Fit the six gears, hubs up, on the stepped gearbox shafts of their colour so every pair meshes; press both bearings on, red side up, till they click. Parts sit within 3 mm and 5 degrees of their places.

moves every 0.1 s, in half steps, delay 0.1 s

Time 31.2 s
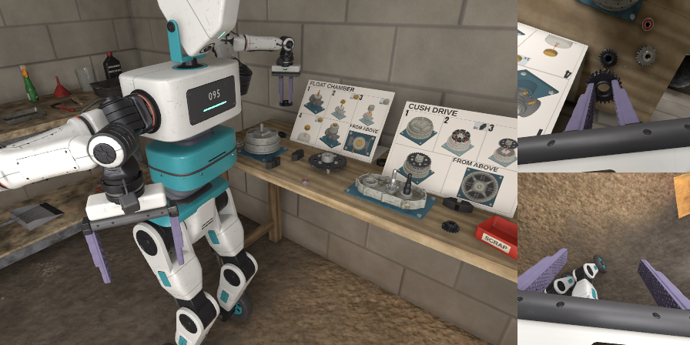C529 R440622376500600500405500469128e367571384 L530619650500600501404499528029e461547619

L514504396498510500500
L514508396496510500500
L518510396496508500500
L520512396498508500500
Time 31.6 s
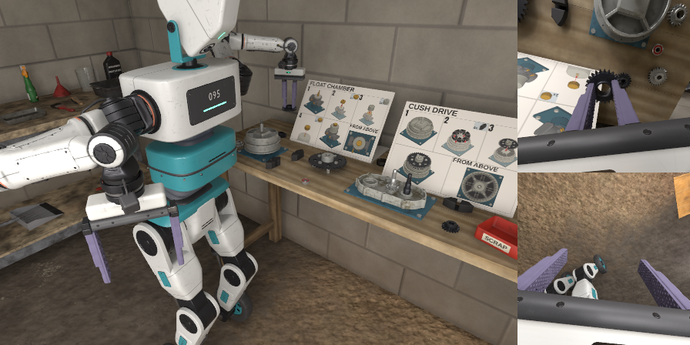C529 R440622376500600500405500469128e367571384 L533620625500600501407499536029e459544618

L522512396498510500500e526504510
L522510398498510498500
L526510400498510498500
L528510399498510500500
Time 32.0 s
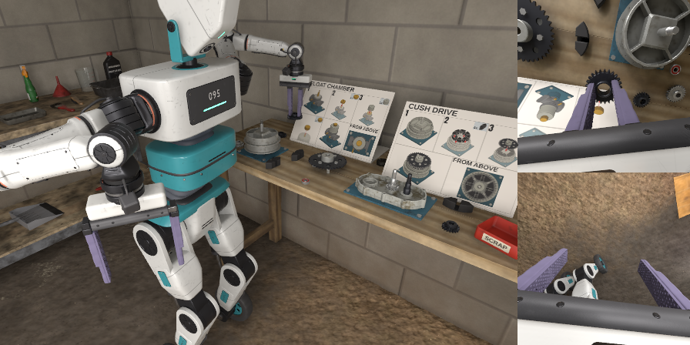C529 R440622376500600500405500469128e367571384 L537622605500600501409500541029e464544619

L530510399498510500500
L530510401498510500500
L532510401498510500500
L534508405498508500500e596530500
